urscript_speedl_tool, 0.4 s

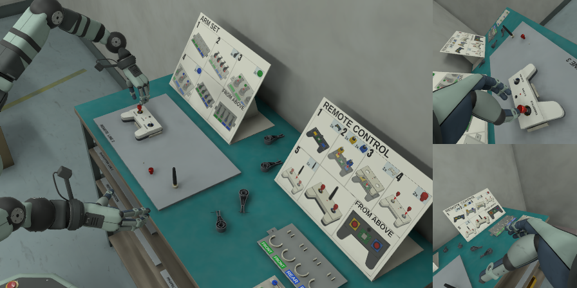R -197 836 750, 42 40 81, 85 13 -51, 81, tips 13 -10 103, 18 89 104, 3 90 105, -11 90 102. L -263 1003 1372, 0 100 0, -76 0 65, 28, tips 13 -19 105, 20 -60 105, 6 -60 106, -8 -34 55. Base. Camera 1099, 0 66 75, 100 0 0

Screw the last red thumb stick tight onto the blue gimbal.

speedl(in_tool([0.000, 0.000, -0.001, 0.00, 0.00, 0.00]), a=5) # right
rq_move(0) # right
set_thumb([0.000, 0.000, 0.000]) # right
set_index([0.000, 0.000, 0.000]) # right
set_middle([0.000, 0.000, 0.000]) # right
set_ring([0.000, 0.000, 0.000]) # right
speedl(in_tool([0.102, -0.141, -0.082, -0.03, 0.02, -0.93]), a=5) # left
rq_move(166) # left
set_thumb([0.000, 0.000, 0.000]) # left
set_index([0.000, 0.000, 0.000]) # left
set_middle([0.000, 0.000, 0.000]) # left
set_ring([0.000, 0.000, 0.000]) # left
set_base([0.000, 0.000, 0.000])
